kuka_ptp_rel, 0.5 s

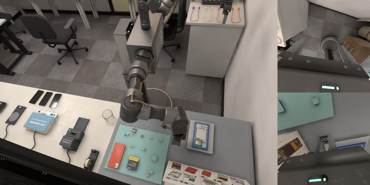R joints -14 106 1 106 -73 11 111, 351 -608 67, -1 0 -100, 4 100 -1, 25. L joints 139 23 -134 82 -77 46 137, 560 303 302, 0 0 -100, 0 -100 0, 110. Torso joints 718. Base. Camera 364 -984 1128, -26 52 -81, 96 25 -14

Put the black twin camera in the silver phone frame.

R: PTP_REL {A1 -27.87, A2 16.89, A3 12.75, A4 -14.87, A5 16.36, A6 11.57, A7 4.83}
R: GRIP(21.3)
L: PTP_REL {A1 0.11, A2 0.14, A3 0.24, A4 0.43, A5 -0.01, A6 -0.19, A7 0.36}
